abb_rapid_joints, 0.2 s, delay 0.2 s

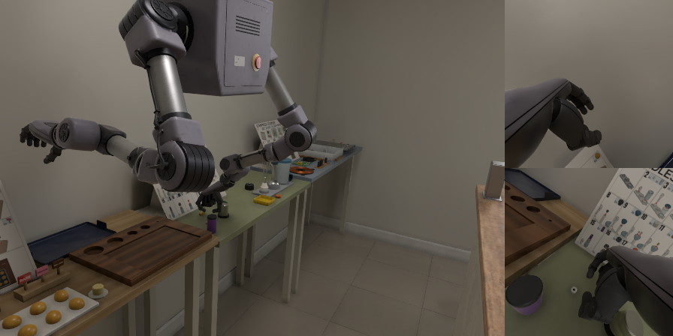R joints -38 12 104 29 -34 -13, 214 -283 823, -6 17 -98, 99 13 -4, 14, tips 15 26 108, 23 66 110, 5 43 74, -11 40 66, -27 38 59. L joints -40 17 139 0 -19 5, 370 280 1144, 67 -2 -74, -72 22 -66, 40, tips 15 -19 124, 23 -74 125, 5 -75 125, -13 -75 122, -34 -75 109. Torso joints 648. Base. Camera -597 883 1393, 46 -85 -26, -87 -49 6
T_ROB_R: MoveAbsJ [-37.7,11.9,104.5,29.4,-33.6,-13.3], vmax, fine, tool0;
T_ROB_R: g_MoveTo 13.5;
T_ROB_R: Set_thumb [15.3,26.4,108.5];
T_ROB_R: Set_index [22.7,66.5,109.8];
T_ROB_R: Set_middle [5.0,43.4,73.9];
T_ROB_R: Set_ring [-11.3,40.0,65.9];
T_ROB_R: Set_little [-27.1,37.7,59.2];
T_ROB_L: MoveAbsJ [-40.1,17.2,138.8,0.1,-19.1,5.4], vmax, fine, tool0;
T_ROB_L: g_MoveTo 40.5;
T_ROB_L: Set_thumb [15.2,-19.0,124.1];
T_ROB_L: Set_index [22.9,-74.3,125.4];
T_ROB_L: Set_middle [5.0,-74.6,125.3];
T_ROB_L: Set_ring [-13.3,-74.7,121.8];
T_ROB_L: Set_little [-33.9,-75.0,109.5];
Set_torso [647.8];
Set_base [0.0,0.0,0.0];

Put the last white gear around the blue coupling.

T_ROB_R: MoveAbsJ [-34.3,8.1,96.7,31.1,-30.4,-19.5], vmax, fine, tool0;
T_ROB_R: g_MoveTo 13.1;
T_ROB_R: Set_thumb [15.5,27.3,108.5];
T_ROB_R: Set_index [22.2,66.2,109.8];
T_ROB_R: Set_middle [5.0,43.4,73.6];
T_ROB_R: Set_ring [-11.4,40.0,65.6];
T_ROB_R: Set_little [-27.1,37.7,58.7];
T_ROB_L: g_MoveTo 40.3;
T_ROB_L: Set_thumb [15.2,-18.9,124.1];
T_ROB_L: Set_index [22.7,-73.8,125.3];
T_ROB_L: Set_middle [5.0,-74.0,125.3];
T_ROB_L: Set_ring [-13.6,-75.1,121.7];
T_ROB_L: Set_little [-34.0,-75.2,109.5];
Set_base [0.0,-0.2,0.0];
